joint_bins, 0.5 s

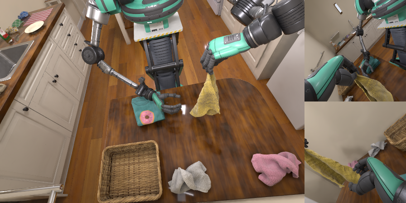R joints 33 36 -78 87 62 25 71, 450 44 932, 8 100 -3, 100 -8 0, 38, tips 15 21 124, 21 73 125, 4 74 125, -13 75 122, -28 77 109. L joints 62 34 -31 75 103 -108 -67, 480 168 1163, -7 -19 -98, 29 93 -20, 0, tips 12 -51 120, 21 -54 125, 4 -57 127, -13 -49 122, -28 -50 110. Torso joints 372. Base. Camera 853 16 1556, -56 -13 -82, 7 98 -20

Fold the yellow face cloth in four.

134 99 115 95 114 151 151 95 128 128 128 128 127 128 128 127 128 128 127 128 128 127 128 128 128 128 128 128 128 128 0 128 128 128 128 128 128 128 128 128 128 128 128 128 128 128 128 128 128 128
